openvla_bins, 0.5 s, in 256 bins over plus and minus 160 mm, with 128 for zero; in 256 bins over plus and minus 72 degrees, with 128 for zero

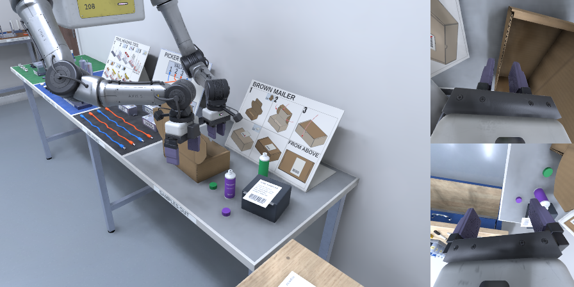R -92 27 927, 1 92 39, 50 -34 80, 94. L 4 -41 1215, 0 87 49, -78 30 -54, 30. Base. Camera 688, 0 -87 -49

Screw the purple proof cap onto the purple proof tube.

128 128 128 128 128 128 255 128 142 136 128 128 128 82 128 128 128
